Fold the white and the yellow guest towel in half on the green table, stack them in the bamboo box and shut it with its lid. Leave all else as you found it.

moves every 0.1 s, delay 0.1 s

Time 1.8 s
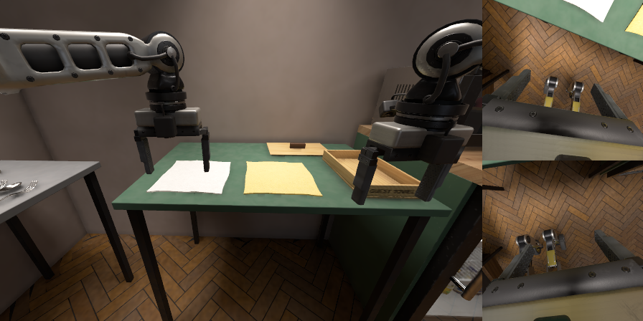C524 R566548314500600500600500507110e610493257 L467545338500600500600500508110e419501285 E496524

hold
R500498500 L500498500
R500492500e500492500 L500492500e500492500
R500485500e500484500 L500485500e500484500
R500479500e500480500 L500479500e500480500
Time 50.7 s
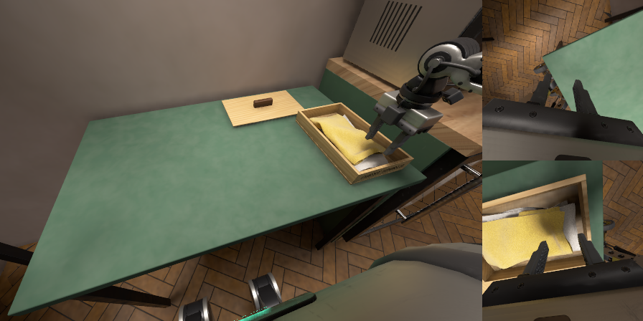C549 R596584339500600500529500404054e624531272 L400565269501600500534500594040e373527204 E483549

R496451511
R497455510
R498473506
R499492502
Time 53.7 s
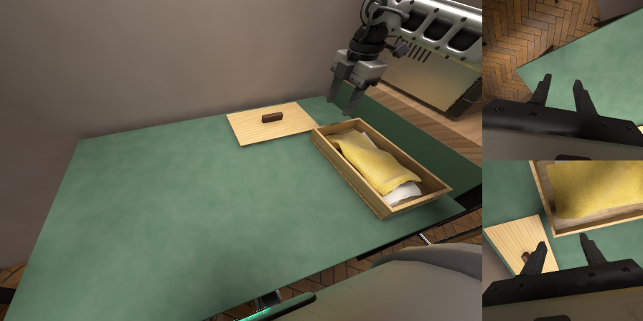C549 R568571362500600500529500404060e607527301 L400565269500600500534500594040e373527204 E483549

R462511527e467498526
R462511528
R461511528
R461512527500499500500
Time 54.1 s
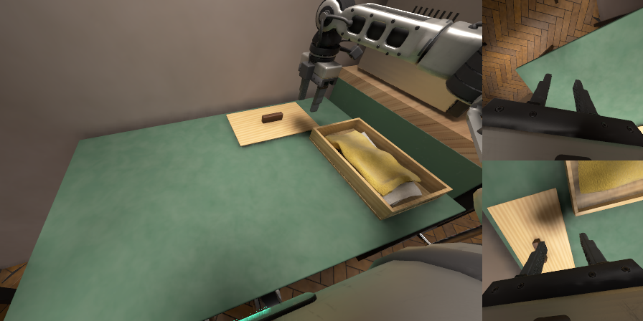C549 R550576375500600500529500404060e592527313 L400565269500600500534500594040e373527204 E483549

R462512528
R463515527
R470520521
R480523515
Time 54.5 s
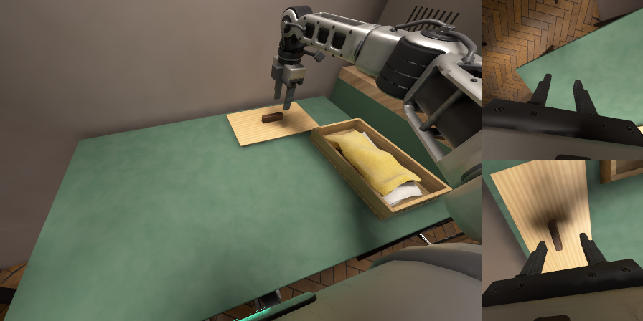C549 R534583387500600499530499405060e570529322 L400565269500600500534500594040e373527204 E483549

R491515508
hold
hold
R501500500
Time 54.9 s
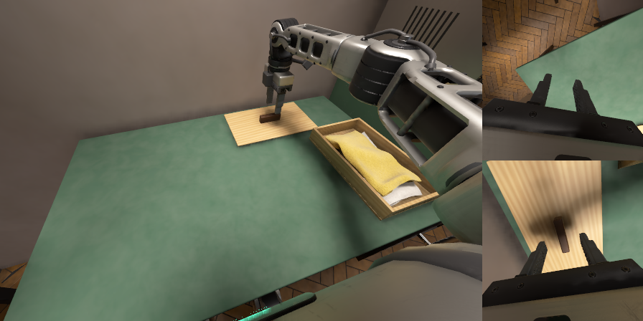C549 R530588389500600500530499405060e560532324 L400565269501600500534500594040e373527204 E483549

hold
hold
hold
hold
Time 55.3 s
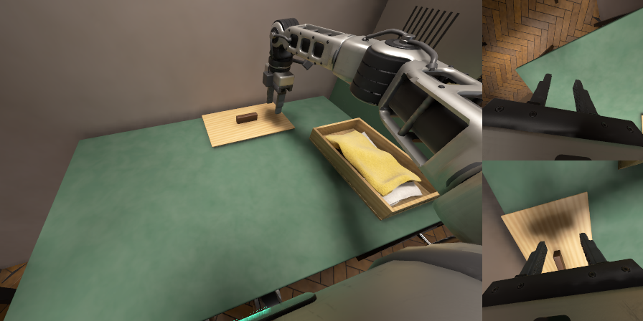C549 R530588389500600500530500405060e560532324 L400565269501600500534500594040e373527204 E483549

B503500500
B510500500
B515500500
B512500500
hold
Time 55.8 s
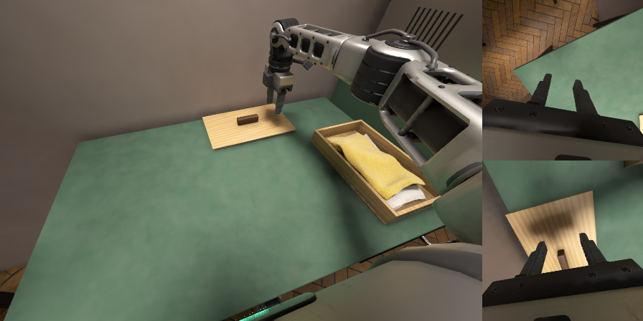C549 R530588389500600500530500405060e560532324 L400565269501600500534500594040e373527204 E483549

hold
hold
hold
hold
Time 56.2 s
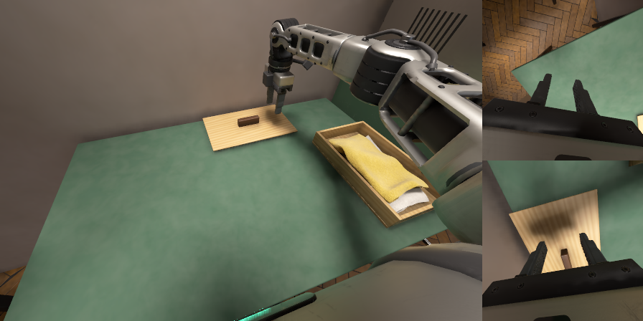C549 R530588389500600500530500405060e560532324 L400565269501600500534500594040e373527204 E483549

hold
R486500497
R471500494500499500500
R465500492
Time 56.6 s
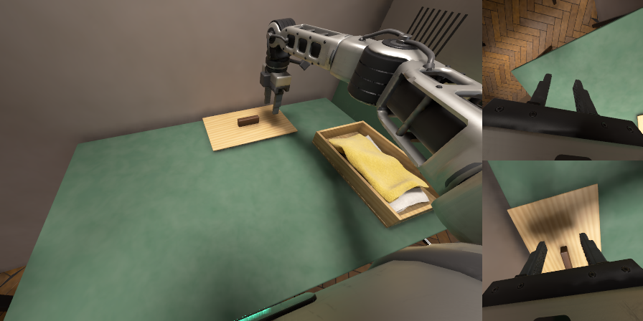C549 R526588388500600500530500405060e559532324 L400565269500600500534500594040e373527204 E483549

R467500492
R468500492500499500500
R470500493
R481500496
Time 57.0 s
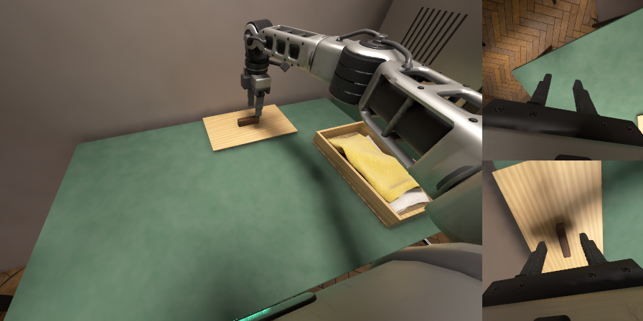C549 R511588385501600500532500405060e551532324 L400565269501600500534500594040e373527204 E483549

hold
R500500500
hold
R500502500500500501492
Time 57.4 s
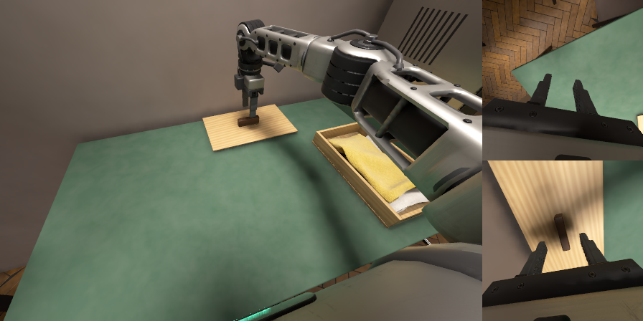C549 R508588384500600500532500405060e547532324 L400565269501600500534500594040e373527204 E483549

R500510500
R501519500500500500494
R501521500
R500519500500500500494
